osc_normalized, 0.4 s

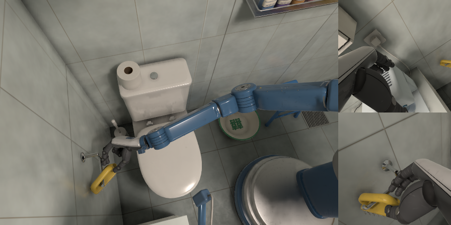R 990 -355 745, 63 52 -58, 64 -77 0, 36, tips 21 38 177, 34 95 178, 8 95 178, -14 57 94, -31 56 85. L 834 -10 1251, 0 0 -100, -100 0 0, 136, tips 22 15 175, 30 -149 177, 6 -149 178, -18 -150 173, -40 -147 146. Camera 772 -90 1849, -9 -39 -92, -97 23 0

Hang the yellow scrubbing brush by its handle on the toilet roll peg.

[-0.212, -0.110, 0.209, 0.000, 0.000, 0.000, 0.48, 0.000, 0.000, 0.000, 0.000, 0.000, 0.000, 0.000, 0.000, 0.000, 0.000, 0.000, 0.000, 0.000, 0.000, 0.000, 0.000, 0.001, 0.000, 0.000, 0.000, 0.000, -1.00, 0.000, 0.000, 0.000, 0.000, 0.000, 0.000, 0.000, 0.000, 0.000, 0.000, 0.000, 0.000, 0.000, 0.000, 0.000]
